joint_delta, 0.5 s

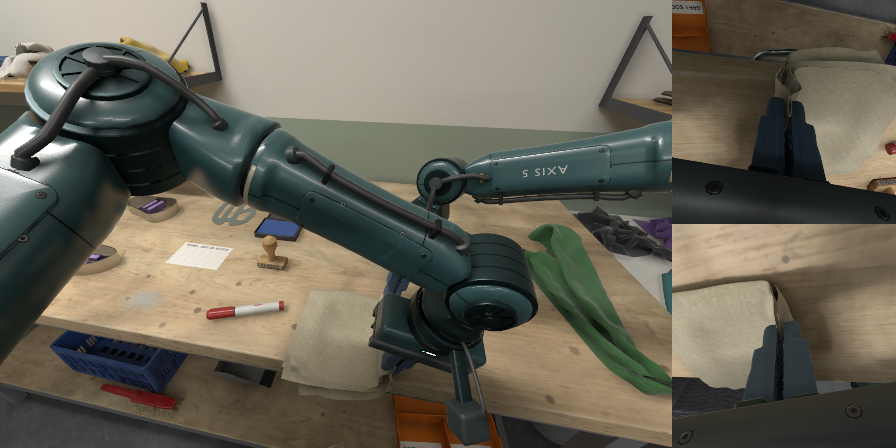R joints 115 32 -122 101 -56 61 61, 440 -97 712, -11 25 -96, -16 -96 -23, 3. L joints 114 -11 -106 101 103 -82 95, 318 -77 712, 20 22 -95, 18 95 26, 3. Torso joints 375. Base. Head 0 34. Camera 118 0 1075, 83 0 -56, 0 -100 0

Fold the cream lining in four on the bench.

R525429532435540570524503 L525600539560514494472497 B500500500
